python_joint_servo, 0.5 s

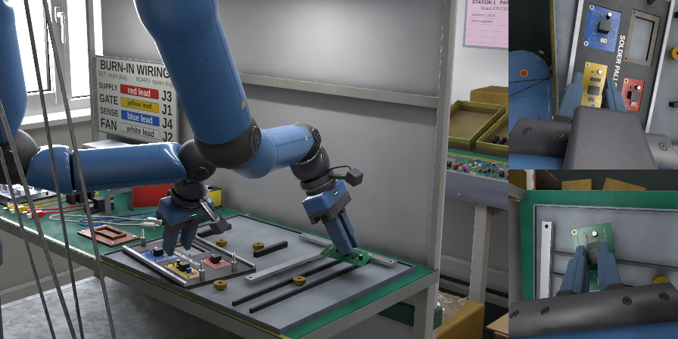R joints -19 28 57 -25 -78 -80, 620 -125 70, 25 -35 -90, -95 -25 -16, 17. L joints -36 -3 96 -29 -100 113, 396 122 67, 18 47 -87, 98 -18 10, 29. Torso joints 830. Base. Camera -534 -978 572, 70 67 -24, 69 -72 0
right.servo_j([-0.340, 0.481, 0.995, -0.439, -1.369, -1.390])
right.gripper.move(0.017)
left.servo_j([-0.620, -0.049, 1.676, -0.514, -1.748, 1.980])
left.gripper.move(0.029)
torso.move(0.830)
base.move(0.000, 0.000, 0.000)

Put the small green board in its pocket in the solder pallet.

right.servo_j([-0.438, 0.441, 1.137, -0.225, -1.449, -0.488])
right.gripper.move(0.013)
left.servo_j([-0.426, -0.456, 2.125, -0.299, -1.343, 2.010])
